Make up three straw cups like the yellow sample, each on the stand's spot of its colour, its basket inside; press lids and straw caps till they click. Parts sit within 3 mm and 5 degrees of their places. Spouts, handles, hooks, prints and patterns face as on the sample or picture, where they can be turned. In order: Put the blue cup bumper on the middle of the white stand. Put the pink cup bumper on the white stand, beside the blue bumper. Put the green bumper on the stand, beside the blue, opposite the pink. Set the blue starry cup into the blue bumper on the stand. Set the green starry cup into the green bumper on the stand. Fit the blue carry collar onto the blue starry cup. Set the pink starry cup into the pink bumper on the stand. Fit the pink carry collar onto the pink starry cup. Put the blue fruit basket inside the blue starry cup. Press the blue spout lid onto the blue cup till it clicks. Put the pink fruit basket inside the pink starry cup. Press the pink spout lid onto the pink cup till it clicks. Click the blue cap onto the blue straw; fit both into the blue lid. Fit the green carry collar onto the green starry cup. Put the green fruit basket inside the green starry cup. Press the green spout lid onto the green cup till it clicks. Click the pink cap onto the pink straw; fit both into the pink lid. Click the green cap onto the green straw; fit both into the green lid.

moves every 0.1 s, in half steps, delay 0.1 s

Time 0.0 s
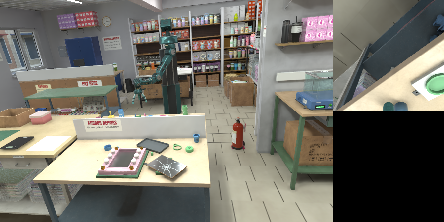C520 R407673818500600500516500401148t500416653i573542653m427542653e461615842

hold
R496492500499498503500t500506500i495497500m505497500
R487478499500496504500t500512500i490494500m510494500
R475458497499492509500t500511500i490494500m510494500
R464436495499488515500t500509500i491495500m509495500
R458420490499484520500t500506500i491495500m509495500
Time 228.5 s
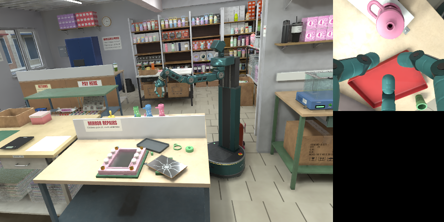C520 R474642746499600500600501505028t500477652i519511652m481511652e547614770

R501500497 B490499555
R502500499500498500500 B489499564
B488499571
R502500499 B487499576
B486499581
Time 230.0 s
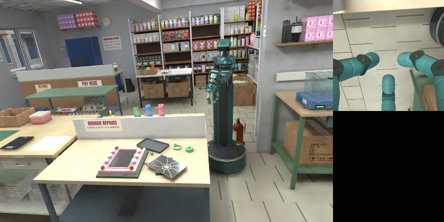C520 R585642662499600499565501576028t500477652i520511652m481511652e616614731

B487499571
B488499565
R498500501 B490499559
B491499550
R497500499 B492499541
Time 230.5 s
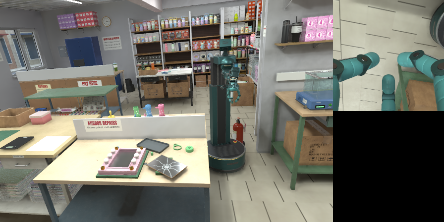C520 R626642657499600499545501589028t500477652i520511652m481511652e641614732

B494499533
B496499524
R498500501 B497499515
R496502500500502500500
hold
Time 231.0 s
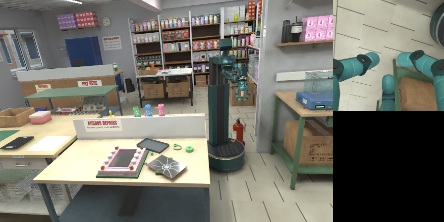C520 R643642658499600499536501593028t500477652i520511652m481511652e652614734

hold
hold
hold
hold
B501500500
B503500500
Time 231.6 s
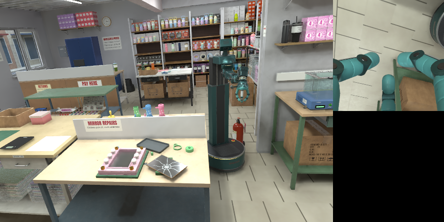C520 R642642658499600499537501593028t500477652i520511652m481511652e652614734

B506500499
B510500498
B514500497
B518500496
B521500496
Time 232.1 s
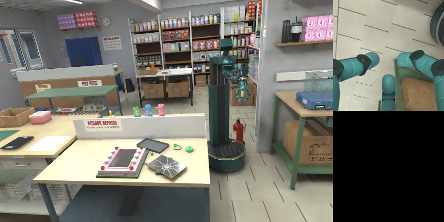C520 R642642655499600499538501593028t500477652i520511652m481511652e652614730

B524500495
B528500494
B531500493
B535500493
B538500492
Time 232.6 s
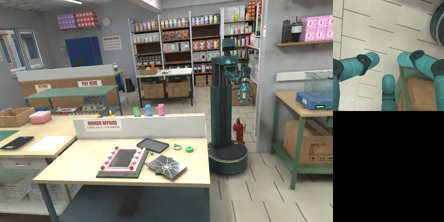C520 R641642642499600499540501592028t500477652i520511652m481511652e653614717

B541500491
B544500490
B547499489
B550499488
B553499489
